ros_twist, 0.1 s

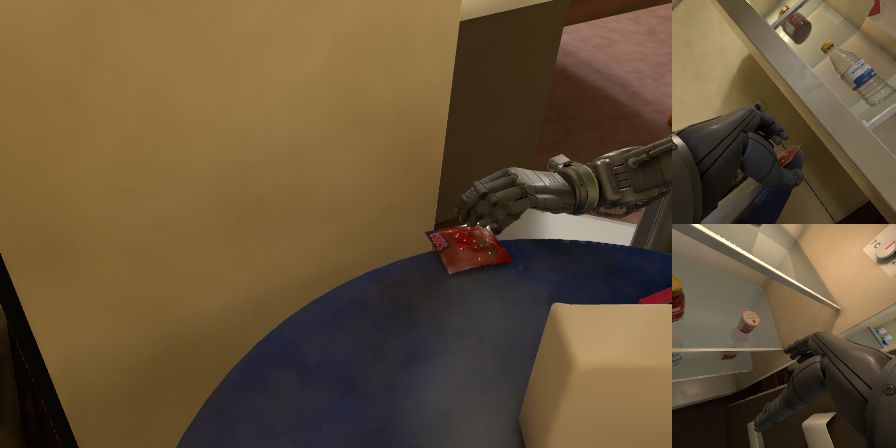R 408 45 1084, 0 0 -100, 100 0 0, 81, tips 13 -10 103, 18 89 104, 3 90 105, -11 90 102, -24 88 86. L 195 341 611, 64 47 -61, -46 -40 -79, 45, tips 13 -12 104, 17 -69 105, 3 -70 105, -10 -69 102, -23 -70 92. Camera 140 1031 1157, 25 -73 -64, -94 -33 1

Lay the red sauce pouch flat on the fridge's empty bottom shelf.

right_twist: {linear: {x: 0.000, y: 0.000, z: 0.000}, angular: {x: 0.00, y: 0.00, z: 0.00}}
right_gripper: {position: 0.081}
right_thumb: {thumb_x: 0.000, thumb_y: 0.000, thumb_z: 0.000}
right_index: {index_x: 0.000, index_y: 0.000, index_z: 0.000}
right_middle: {middle_x: 0.000, middle_y: 0.000, middle_z: 0.000}
right_ring: {ring_x: 0.000, ring_y: 0.000, ring_z: 0.000}
right_little: {little_x: 0.000, little_y: 0.000, little_z: 0.000}
left_twist: {linear: {x: 0.000, y: 0.029, z: -0.005}, angular: {x: 0.17, y: -0.10, z: 0.37}}
left_gripper: {position: 0.042}
left_thumb: {thumb_x: 0.000, thumb_y: -0.055, thumb_z: 0.000}
left_index: {index_x: 0.000, index_y: 0.029, index_z: 0.000}
left_middle: {middle_x: 0.000, middle_y: 0.020, middle_z: -0.010}
left_ring: {ring_x: 0.000, ring_y: 0.017, ring_z: 0.000}
left_little: {little_x: 0.001, little_y: 0.027, little_z: 0.000}
